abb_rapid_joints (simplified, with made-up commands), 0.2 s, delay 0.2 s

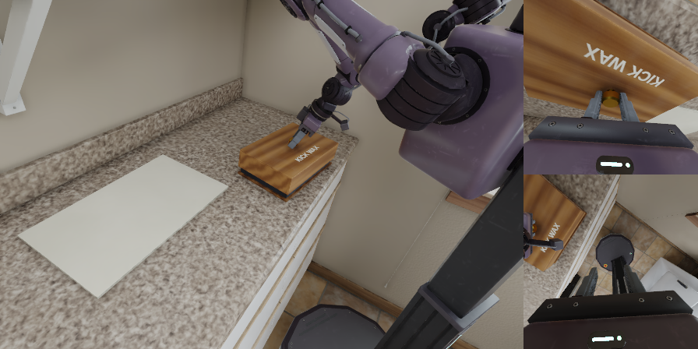R joints 151 31 -110 143 -54 41 -131, 268 -80 291, 0 0 -100, -39 -92 0, 48. L joints 112 11 -128 111 -71 -8 48, 458 123 110, 31 29 -91, -68 73 0, 31. Torso joints 867. Base. Camera -190 685 577, 66 -47 -59, -49 -86 13
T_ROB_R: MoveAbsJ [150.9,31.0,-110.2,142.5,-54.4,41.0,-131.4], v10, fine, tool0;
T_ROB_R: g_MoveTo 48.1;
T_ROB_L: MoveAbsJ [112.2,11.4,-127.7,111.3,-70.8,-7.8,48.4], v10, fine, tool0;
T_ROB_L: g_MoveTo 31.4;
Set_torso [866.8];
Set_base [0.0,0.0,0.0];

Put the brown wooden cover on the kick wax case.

T_ROB_R: MoveAbsJ [150.9,31.1,-110.2,142.6,-54.4,40.9,-131.4], v10, fine, tool0;
T_ROB_L: MoveAbsJ [111.0,11.0,-128.3,110.7,-70.3,-8.8,48.5], v30, fine, tool0;
T_ROB_L: g_MoveTo 0.0;
Set_base [0.0,-0.2,0.0];
